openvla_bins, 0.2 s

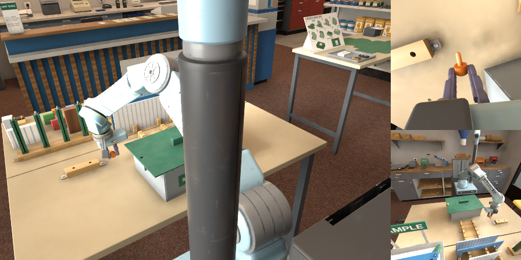R -315 91 1069, 6 77 63, 87 -36 35, 20. Base. Camera 661, -3 -87 -50

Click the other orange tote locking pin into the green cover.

132 118 117 114 120 106 2 128 128 128
